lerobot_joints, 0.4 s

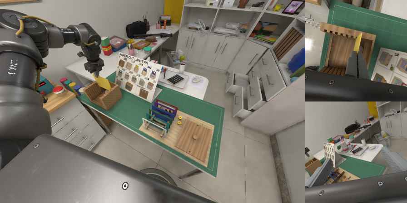R joints -39 57 65 132 -38 16 -88, 413 -438 383, 83 56 -7, 54 -83 -15, 110. L joints 115 44 -138 67 -72 8 9, 587 597 212, 7 33 -94, 98 -19 0, 1. Torso joints 706. Base. Head 18 49. Camera 124 24 644, 62 20 -76, 31 -95 0
{"right_j1.pos": -38.7, "right_j2.pos": 57.1, "right_j3.pos": 64.8, "right_j4.pos": 132.1, "right_j5.pos": -37.8, "right_j6.pos": 16.4, "right_j7.pos": -88.4, "right_grip.pos": 100, "left_j1.pos": 115.1, "left_j2.pos": 44.0, "left_j3.pos": -138.0, "left_j4.pos": 67.5, "left_j5.pos": -72.1, "left_j6.pos": 8.0, "left_j7.pos": 8.9, "left_grip.pos": 1, "t1.pos": 705.6, "forward.pos": 0.0, "left.pos": 0.0, "turn_left.pos": 0.0, "pan.pos": 18.2, "tilt.pos": 49.3}

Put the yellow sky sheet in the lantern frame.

{"right_j1.pos": -38.8, "right_j2.pos": 57.0, "right_j3.pos": 64.9, "right_j4.pos": 132.1, "right_j5.pos": -37.8, "right_j6.pos": 16.5, "right_j7.pos": -88.5, "right_grip.pos": 100, "left_j1.pos": 104.4, "left_j2.pos": 45.8, "left_j3.pos": -131.0, "left_j4.pos": 66.0, "left_j5.pos": -68.9, "left_j6.pos": 1.6, "left_j7.pos": 9.4, "left_grip.pos": 0, "t1.pos": 706.0, "forward.pos": 0.0, "left.pos": 0.0, "turn_left.pos": 0.0, "pan.pos": 18.1, "tilt.pos": 49.3}
